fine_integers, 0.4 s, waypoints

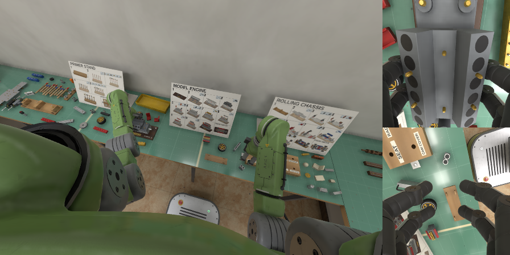R 401 -188 191, 0 0 -100, -96 27 0, 32, tips 18 -24 146, 18 24 147, -18 23 147, -18 -23 147. L 481 500 76, 3 0 -100, -100 1 -3, 58, tips 18 36 145, 18 -37 146, -18 -37 146, -18 34 146. Base. Camera 98 19 846, 50 13 -85, 26 -97 0
40132,-18837,19107,-19008,25012,-78,3182,1842,-2372,14649,1842,2410,14675,-1842,2330,14690,-1842,-2331,14690,48055,49987,7578,-21939,22197,-370,5766,1818,3622,14519,1842,-3744,14637,-1842,-3686,14642,-1842,3435,14569,0,0,0

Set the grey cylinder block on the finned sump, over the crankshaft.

40155,-18828,19101,-19006,25009,-66,3207,1842,-2398,14682,1842,2363,14699,-1842,2364,14699,-1842,-2365,14699,48066,49967,7586,-21952,22206,-364,9165,1817,5689,14647,1842,-5291,14652,-1842,-5333,14656,-1842,5329,14706,-4,11,0
